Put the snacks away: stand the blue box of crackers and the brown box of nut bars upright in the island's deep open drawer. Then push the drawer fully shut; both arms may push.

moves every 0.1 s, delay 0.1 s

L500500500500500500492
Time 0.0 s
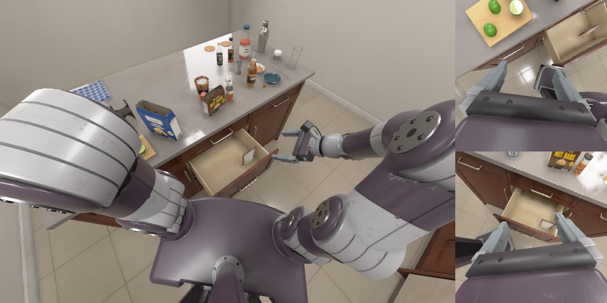C559 R551627334442567546541476588094e562534271 L409621300497591540600503499094e467530267

L501500504500501499500
L503501510501503499500
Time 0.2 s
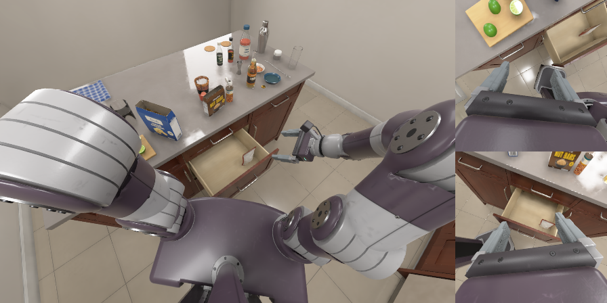C559 R551627334442567546541476588094e562534271 L409621300498591540600503499086e467530267

L508502520502505497500
L512503532502508496500
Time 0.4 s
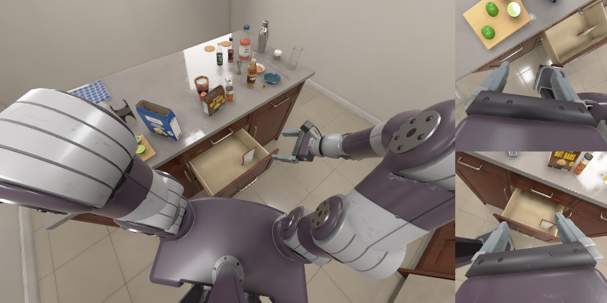C559 R551627334442567546541476588094e562534271 L410622303500591541600502496086e466530267

R500499500 L517503541503510495500
L521503546504511495500
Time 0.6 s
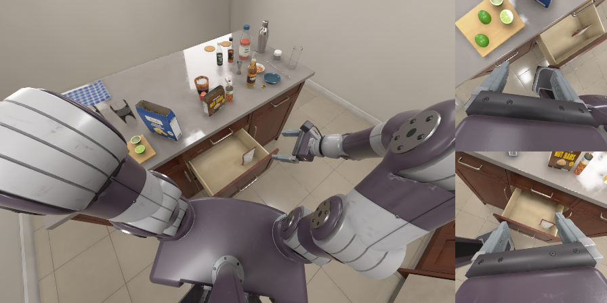C559 R551627334442567546541476588094e562534271 L413623311505591542599499490086e463530267

L525501548505511495500
L527500548506510495500
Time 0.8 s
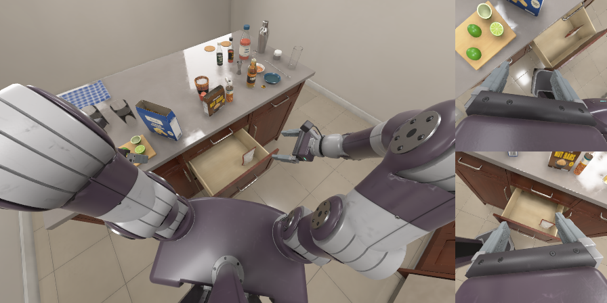C559 R551626334442567546541476588094e562534271 L418623321512589543598496482086e459530268

L529499547506510495500
L529498546506510496500
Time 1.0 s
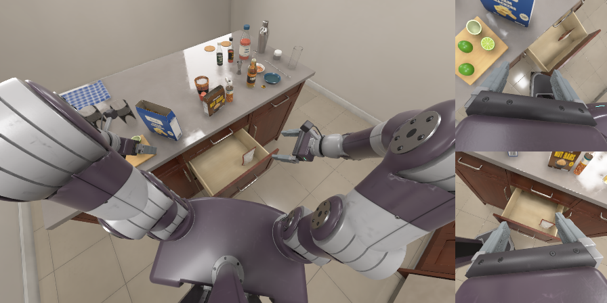C559 R551626334442567546541476588094e562534271 L423624331518588545596493474086e456530271

L530498546505510496500
L530498545505509496500
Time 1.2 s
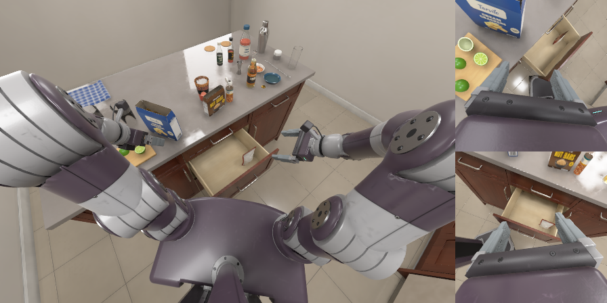C559 R551626334442567546541476588094e562534271 L429623341524586546594492467086e453530274

L531499545506509496500
L531499545506509497500
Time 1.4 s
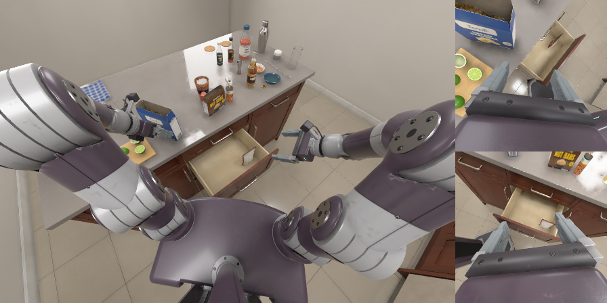C559 R551627333442567546541476588094e562534270 L436623350529584546591490461086e451531279

L530499545506508497500
L530500545506508497500
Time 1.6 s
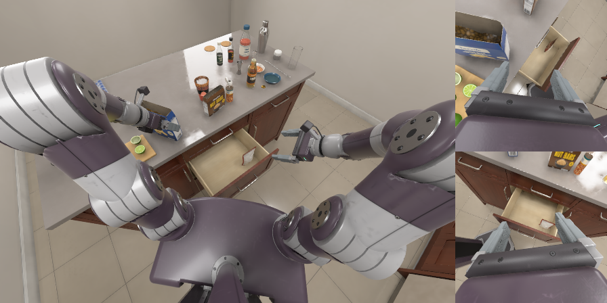C559 R551627333442567546541476588094e562534270 L442624360533582547588490454086e449532284

L528502546506508497500
L526504547506507498500
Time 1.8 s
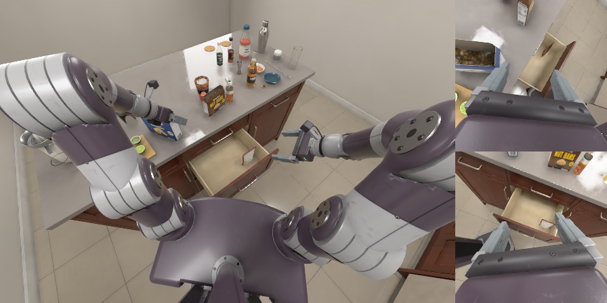C559 R551627333442567546541476588094e562534270 L448624369537580548585490449086e448534291

L523507548506506498500
L521509548506505499500
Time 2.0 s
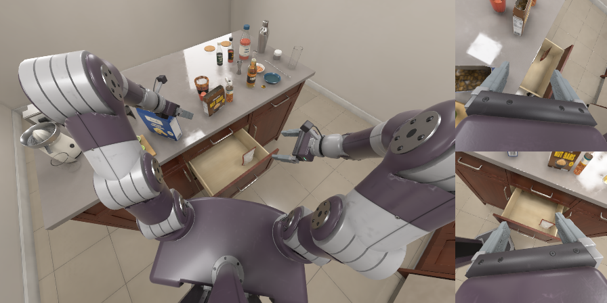C559 R551627333442567546541476588094e562534270 L453625380541578548583491444086e448537298

L518511548506504499500
L516513548506503499500
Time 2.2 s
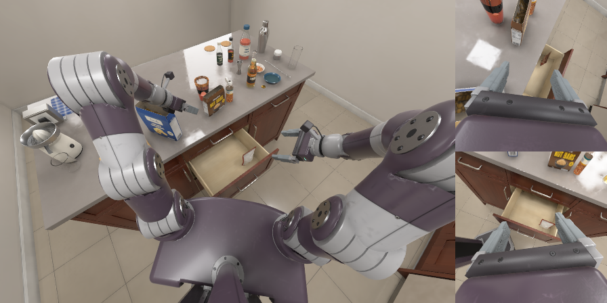C559 R551627333442567546541476588094e562534270 L458628390543576549580493441086e448541306

L514516548507503499500
L513518548507503499500
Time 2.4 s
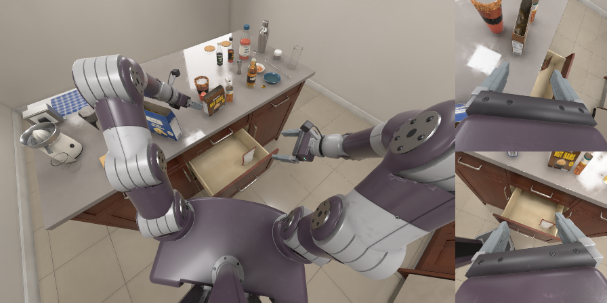C559 R551627333442567546541476588094e562534270 L461631400545574550579494439086e448546314

L511518545507502499500
L510517541507501499500
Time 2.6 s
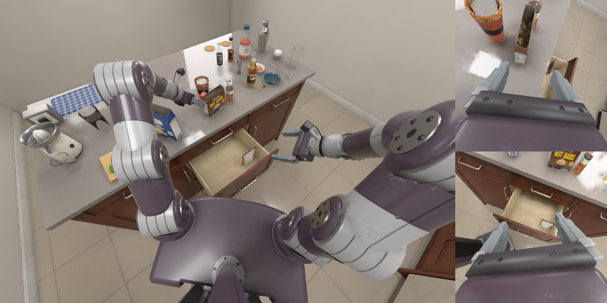C559 R551627333442567546541476588094e562534270 L463635410546572552577496436086e448553322

L508513532506501499500
L505509522505501499500
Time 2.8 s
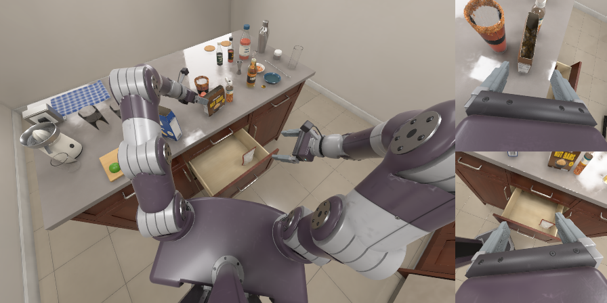C559 R551627333442567546541476588094e562533270 L465639418548569554576498436086e448559328

L502504512
hold
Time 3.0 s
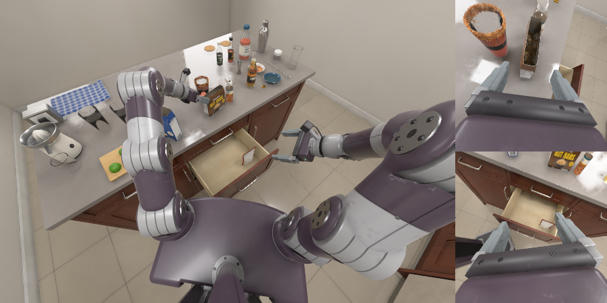C559 R551627333442567546541476588094e561533270 L466641422548568556576499435086e448564332

hold
hold
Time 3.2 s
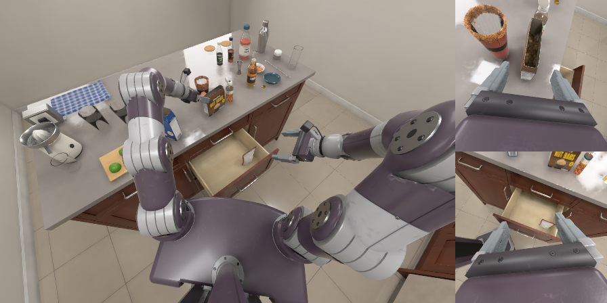C559 R551627333442567546541476588094e561533270 L466641423548567556576500435086e448565333

hold
hold
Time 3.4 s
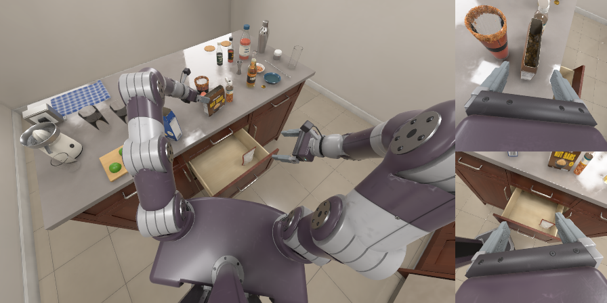C559 R551627333442567546541476588094e561533270 L466641423548567556576500435086e448565333

L500498498
hold
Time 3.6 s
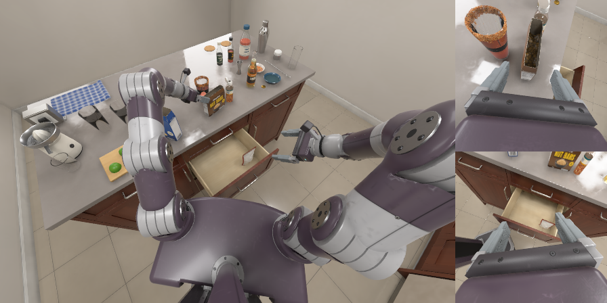C559 R551627333442567546541476588094e561533270 L466641423548567556576500435086e448565333

hold
hold
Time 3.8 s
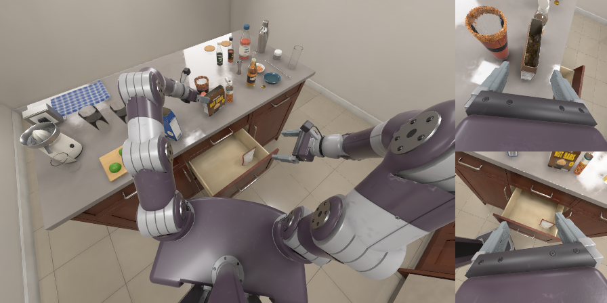C559 R551627333442567546541476588094e561534270 L466641423548567556576500435086e448565333

L502504502
L505510506
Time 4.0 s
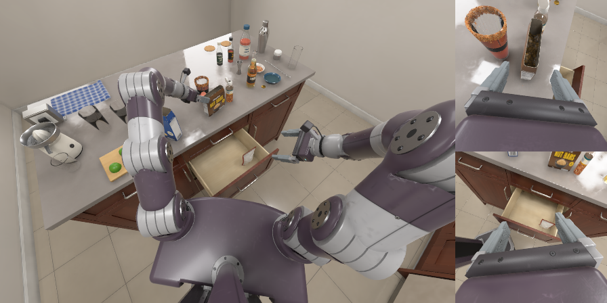C559 R551627333442567546541476588094e561534270 L466641423548567556576500435086e448565333

L510518511
L513523515501501500500
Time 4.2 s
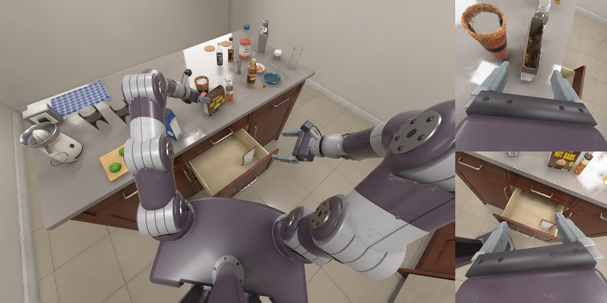C559 R551627333442567546541476588094e562534270 L468644425548567556576500435086e448567334

L514525517
L515523517
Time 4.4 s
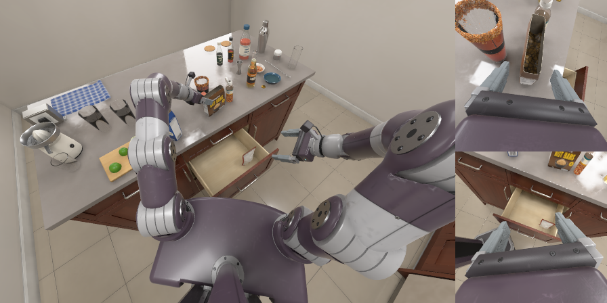C559 R551627333442567546541476588094e561533270 L470650428549567556575500434086e449572337

L515519516
L513516514501500500474
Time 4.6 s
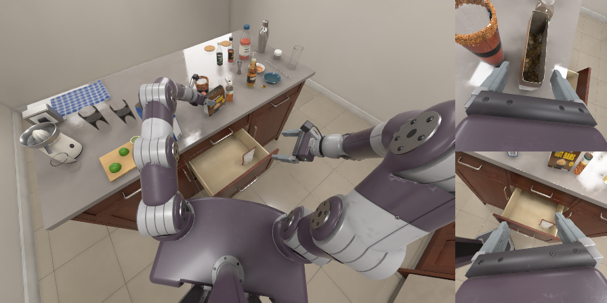C559 R551627333442567546541476588094e561533270 L474655432549567556575500434086e451578340

L510512510
L506507506
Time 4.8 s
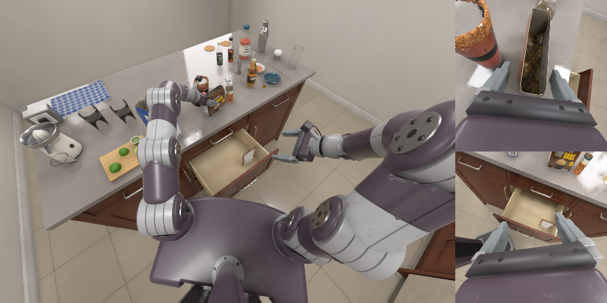C559 R551627333442567546541476588094e561533270 L476658435549567556575500434066e452583343

L503502503
L501500500
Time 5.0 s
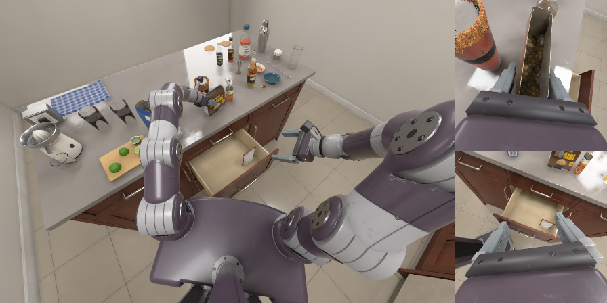C559 R551627333442567546541476588094e561533270 L477660436549567556575500434060e453586344

hold
L500499499500500500476
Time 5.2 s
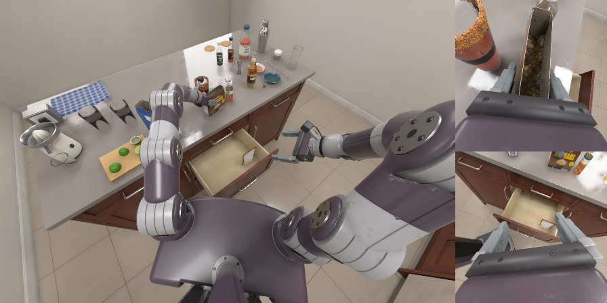C559 R551627333442567546541476588094e561533270 L477660436549567556575500434060e453586344

hold
hold
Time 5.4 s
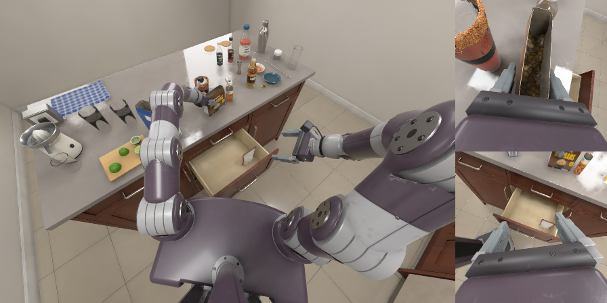C559 R551627333442567546541476588094e561533270 L477660436549567556575500434060e453586344

hold
hold
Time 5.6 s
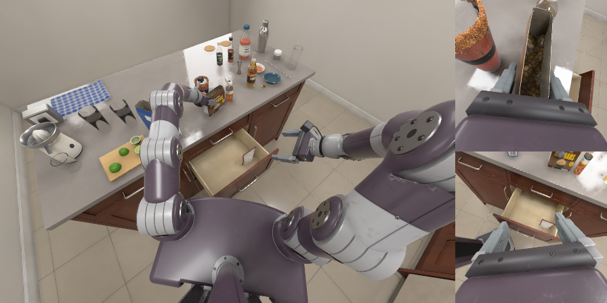C559 R551627333442567546541476588094e561533270 L477660436549567556575500434050e453586344

hold
hold
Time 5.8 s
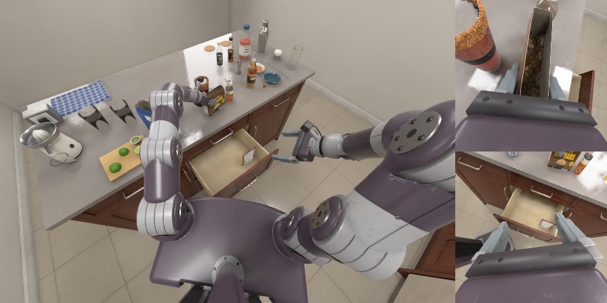C559 R551627333442567546541476588094e561533270 L477660436549567556575500434048e453586344

hold
L500494497
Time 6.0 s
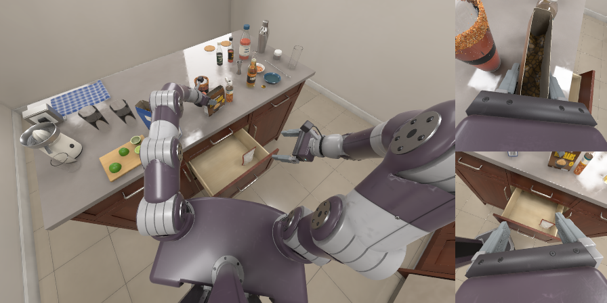C559 R551627333442567546541476588094e561533270 L477660436549567556575500434048e453586344

L501488495
L504481488500502499500
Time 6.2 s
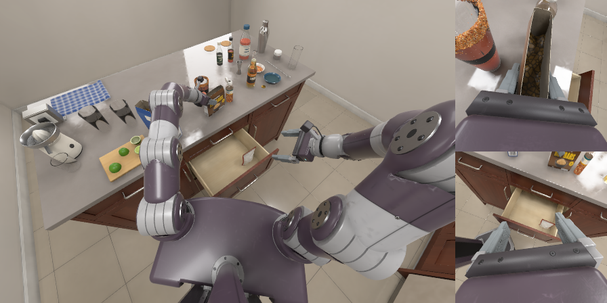C559 R551627333442567546541476588094e561533270 L477659436549567556575500434047e453586344

L508477479500504499500
L515478468501506500500
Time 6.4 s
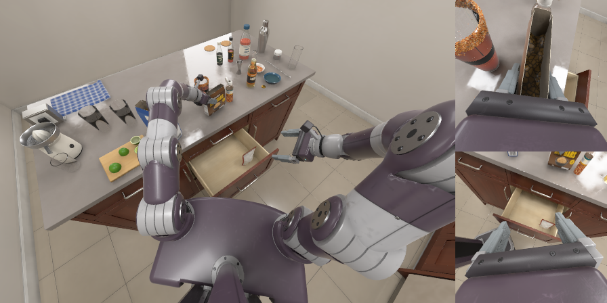C559 R551627333442567546541476588094e561533269 L479655433550566555574500433047e454582342

L521483459500509500500
L528489455500511499500
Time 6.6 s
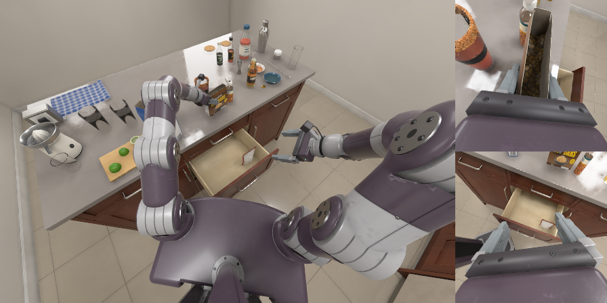C559 R551627333442567546541476588094e562533270 L482651426553566554571501430047e455575339

L532493454499512499500
L535499454499512500500
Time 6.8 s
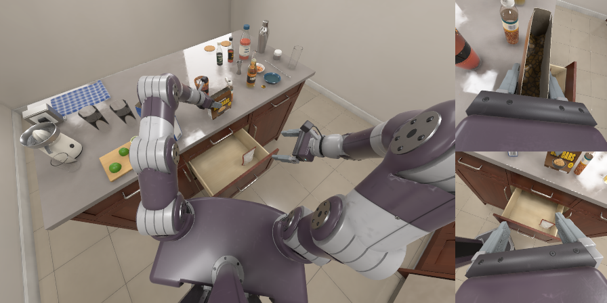C559 R551627333442567546541476588094e561533270 L488649417557566549565500424047e456569335

L535504455500512500500
L533513457500511500500
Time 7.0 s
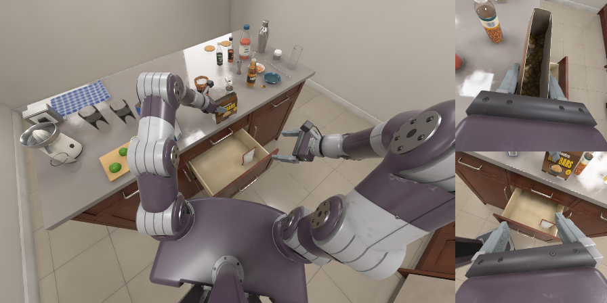C559 R551627333442567546541476588094e561533270 L496649408561566544559500419047e459564332

L530521461499510500500
L524531466499510499500
